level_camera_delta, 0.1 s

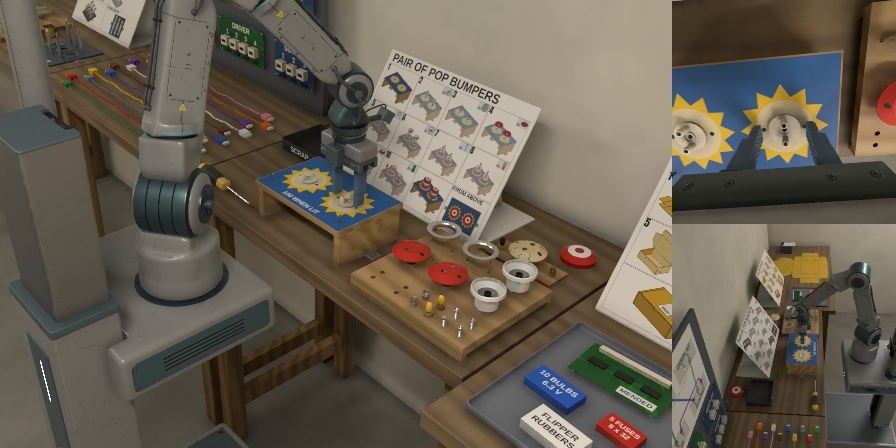R 32 745 1305, 0 100 0, 65 0 -76, 52. Base. Camera 821, 1 53 85, 100 -1 0

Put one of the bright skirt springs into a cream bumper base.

R505481490 B500500500
